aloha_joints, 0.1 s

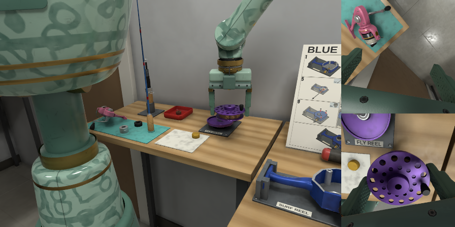R joints 32 76 -99 108 50 -44 -93, 172 -408 98, 0 0 -100, -28 -96 0, 87. L joints 17 -4 -21 93 56 -140 76, 398 103 205, 0 0 -100, 0 100 0, 110. Torso joints 557. Base. Camera -516 -247 355, 94 1 -34, -1 -100 -7
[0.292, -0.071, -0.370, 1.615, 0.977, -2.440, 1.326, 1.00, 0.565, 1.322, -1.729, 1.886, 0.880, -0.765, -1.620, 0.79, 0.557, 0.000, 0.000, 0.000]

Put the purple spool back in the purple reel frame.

[0.293, -0.071, -0.370, 1.614, 0.977, -2.440, 1.326, 1.00, 0.663, 1.294, -1.700, 1.854, 1.075, -0.849, -1.732, 0.70, 0.557, 0.000, 0.000, 0.000]
